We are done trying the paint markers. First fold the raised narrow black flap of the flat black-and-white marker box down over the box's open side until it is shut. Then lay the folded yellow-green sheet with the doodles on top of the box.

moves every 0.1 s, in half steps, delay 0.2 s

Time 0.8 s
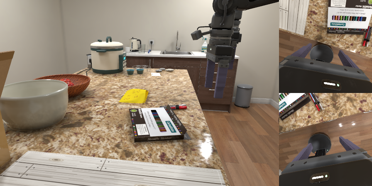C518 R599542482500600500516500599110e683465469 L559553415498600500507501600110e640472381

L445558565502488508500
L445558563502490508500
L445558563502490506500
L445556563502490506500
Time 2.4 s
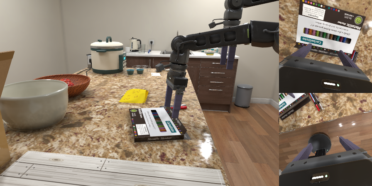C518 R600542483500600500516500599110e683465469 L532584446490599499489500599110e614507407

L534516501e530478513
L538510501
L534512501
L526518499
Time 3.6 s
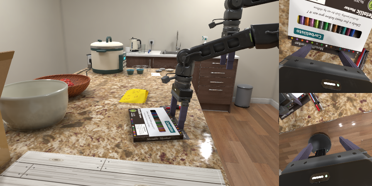C518 R599542483500600500516500599110e683465469 L538595447490599499489500599110e618505410

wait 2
L502496496
hold
L502496498
hold
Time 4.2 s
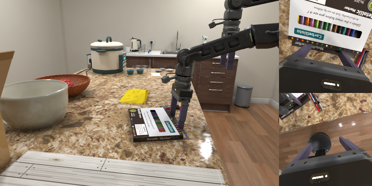C518 R599542483500600500516500599110e683465469 L538595446490599499489500599110e618505410

hold
R490504506504494502460 L506484496
R474512517508486506460 L512466492
R451524531512474510460 L520440484
R431532542518464514500 L527422469
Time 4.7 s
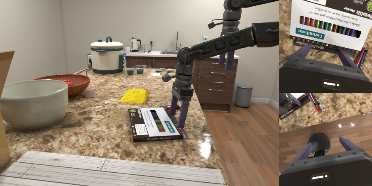C518 R598543483500600501514499599110e682465470 L539593446490599499489500599110e619504410

R419536550520458516460 L531424447
R413536552522456517460 L532438421
R409538552524454519460 L530450405
R407538550524454519460 L530456399e539444447
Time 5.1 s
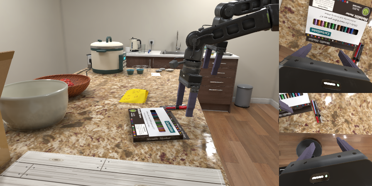C518 R582551494488598513485485598084e675470487 L545577437489599499489500599110e625491404

R409538550524454519461 L530458397
R409538552524454519500 L530460399
R409536550524454519500e467546547 L528462403
R409536550524454519500 L526464409
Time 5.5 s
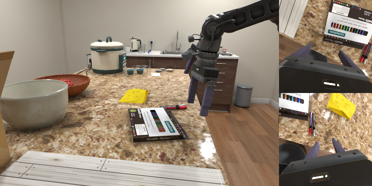C518 R561560506469593522456466583048e666480503 L551568416489599499489499599110e635478392

R411536550524454519500 L520472432
R411536548522454519500 L513482456
R411536550522454519500 L505492478
R411536550524454519500e469570539
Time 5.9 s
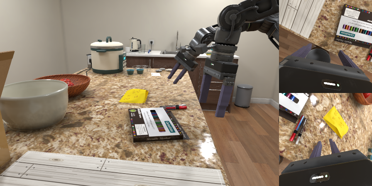C518 R541568517450583523437447556032e658491512 L556561400489599499489499599110e641470378

R415534546524456517500e469576537
R425530544522460515500e469574529
R445522531516470514500e476558519
R466512519510482510500e486540510
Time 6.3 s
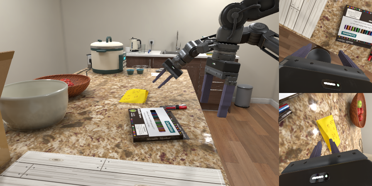C518 R521577527433573515431432524032e650506520 L556560398490599499489500599110e642470377

R484502508506492506500
hold
hold
hold
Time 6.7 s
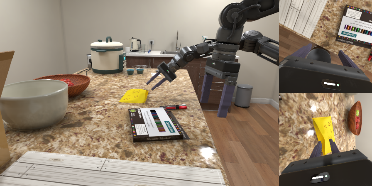C518 R515580531428569511432427511032e647515523 L556561398490599499489500599110e642470377

hold
R502498498
hold
R504496496
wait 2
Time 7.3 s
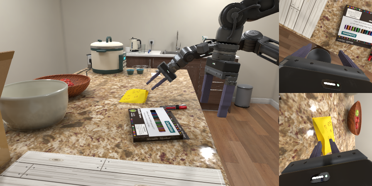C518 R515580531428568512433427511032e647515523 L556561398490599499489500599110e642470377

hold
R492506498
R482516500
R468528503
R462534505500498500500
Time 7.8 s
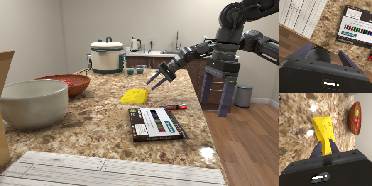C518 R514580531428568512433427511032e646515523 L556560398490599499489500599110e642470377

R466530503
R478520503
R490508500
hold
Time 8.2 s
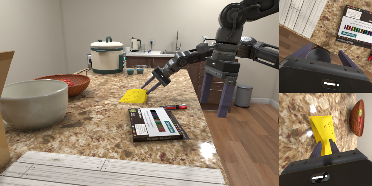C518 R506587532428569511432427510032e639524521 L556561398490599499489500599110e642470377

hold
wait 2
R502496498500500500468
hold
hold
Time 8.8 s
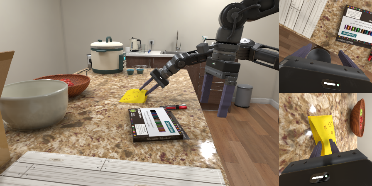C518 R505589532428568511432427510032e637525521 L556561398490599499489500599110e642470377

hold
hold
hold
hold
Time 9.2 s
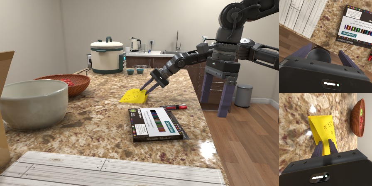C518 R505589532428568511432427510025e637525521 L556561398490599499489500599110e642470377

hold
hold
hold
R500496498
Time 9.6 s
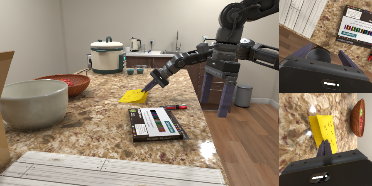C518 R505589532428568511432427510001e637525521 L556561398490599499489500599110e642470377

R496486498
R492470498
R482444500
R474422503
R474408501e475492477
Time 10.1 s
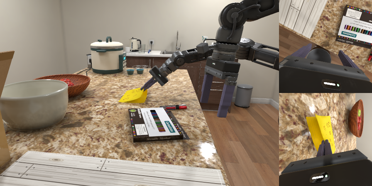C518 R503584532428568511432427510001e636525520 L556561398490599499489500599110e642470377

R482400500e475486477
R494396500
R504394496500498502500
R510396490
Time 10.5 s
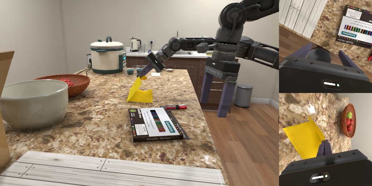C518 R498564533428569511432427510001e631522515 L556561398490599499489500599110e642470377

R514398482502496500500
R519410460502496500500
R523426435500494500500e520464496
R526446417500492500500e526466501
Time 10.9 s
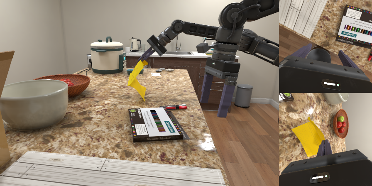C518 R500542530427568509432427508001e631513511 L556561398490599499489500599110e642470377

R528466407500492500500e528466499
R528482399500492500500e526468497
R528492397500492500500
R528496397498492500500
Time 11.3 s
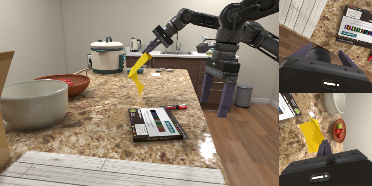C518 R506532512427568506432426505001e637504511 L556561398490599499489500599110e642470377

R528500397498492498500
R526502397500490498500 L502498498
R526502397500490500500e502484488
R526502397500492500500e500486488
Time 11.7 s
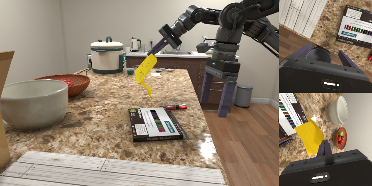C518 R511531490427568501432427501001e643497509 L556561398490599499489500599110e642470377

R528502397500492500500e496484482
R528500395500492500500
R526500397500492500500
R524500403500492498500
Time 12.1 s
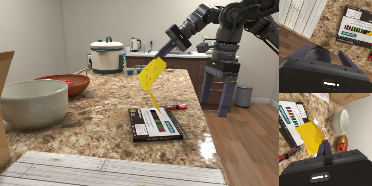C518 R517532467427568497432426497001e643493506 L556560398490599499489500599110e642470377

R524502411500492498500
R519500436500494500500
R513500460e490502494
R506498482498498500500e492506500
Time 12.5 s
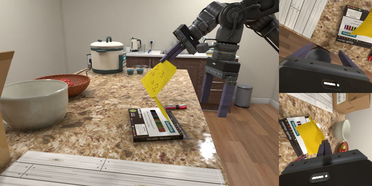C518 R522533447427568493432427493001e642489500 L556560398490599499489500599110e642470377

hold
hold
hold
hold
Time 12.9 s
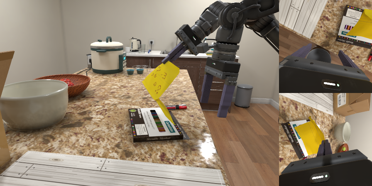C518 R523533444427568492432427493001e640489499 L556561398490599499489500599110e642470377

hold
hold
hold
R504498498
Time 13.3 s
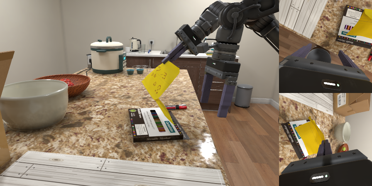C518 R523533444427568492432427493001e641489499 L556560398490599499489500599110e642470377

hold
hold
hold
hold
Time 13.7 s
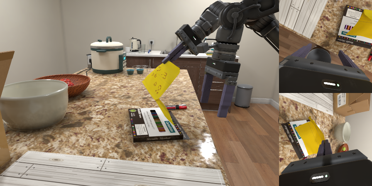C518 R523533443427568492432427493001e641489499 L556560398490599499489500599110e642470377

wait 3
R498512498
R494530498
R486556498
R478578497
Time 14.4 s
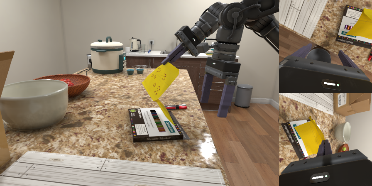C518 R522535443427568492432427493001e640490499 L556560398490599499489500599110e642470377

R470590495e458540501
R470592497e458546503
R486590498e470536505
R506584500e484524506
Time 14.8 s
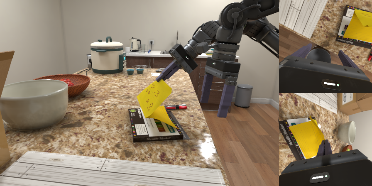C518 R516553443428569492432427493001e634495499 L556561398490599499489500599110e642470377

R524578501e494518510
R532572503e498516514
R530560503e498514512
R526548501e498514510
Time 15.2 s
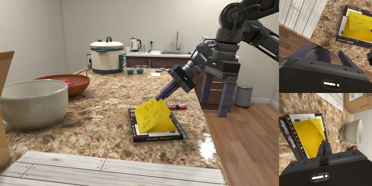C518 R518572443427568492432427493001e630501501 L556560398490599499489500599110e642470377

R520538500
R516528502
R510516500
hold
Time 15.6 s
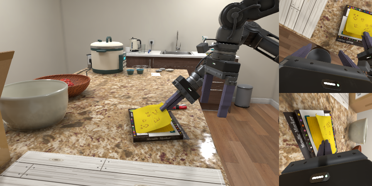C518 R523582443427568492432427493001e630504503 L556560398490599499489500599110e642470377

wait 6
R502498500
hold
hold
R502498498500500500533
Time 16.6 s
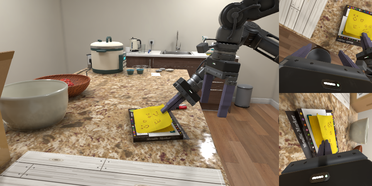C518 R524583444427568492432427493001e629505504 L556560398490599499489500599110e642470377

hold
hold
R502498500
hold
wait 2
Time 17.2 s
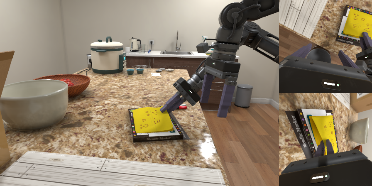C518 R524583443427568492432427493010e629505504 L556560398490599499489500599110e642470377

hold
hold
R506494500
R516484500
R532468501
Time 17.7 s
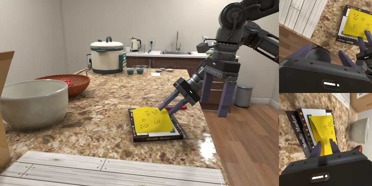C518 R524583444427568492432427493034e630505504 L556560398490599499489500599110e642470377

R546452505
R546434505
R538418503e554446495
R530412501e554452491
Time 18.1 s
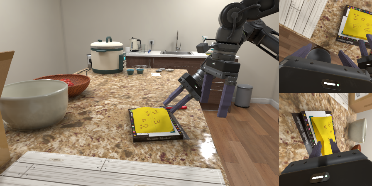C518 R528578444427568492432427493034e636498504 L556560398490599499489500599110e642470377

R524416501e550458487
R518430500e538468489
R512452500
R506474498
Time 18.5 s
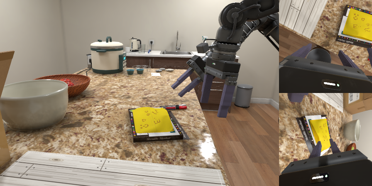C518 R537559445427568492432427493034e648487503 L556561398490599499489500599110e642470377

hold
hold
R502498500
hold
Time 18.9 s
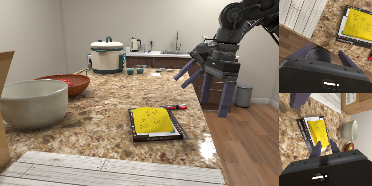C518 R538552445427568492432427493034e652484502 L556560398490599499489500599110e642470377

hold
R502498502
hold
hold
hold
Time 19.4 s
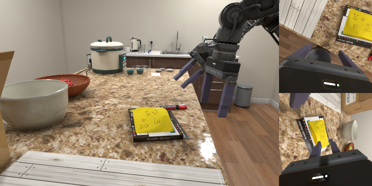C518 R538552446427568492432427493034e652484502 L556560398490599499489500599110e642470377

hold
hold
hold
hold
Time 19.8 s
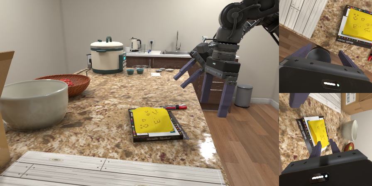C518 R538552446427568492432427493034e652484502 L556560398490599499489500599110e642470377

hold
hold
hold
hold
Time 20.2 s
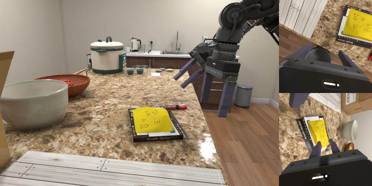C518 R538552446427568492432427493034e652484502 L556560398490599499489500599110e642470377

done
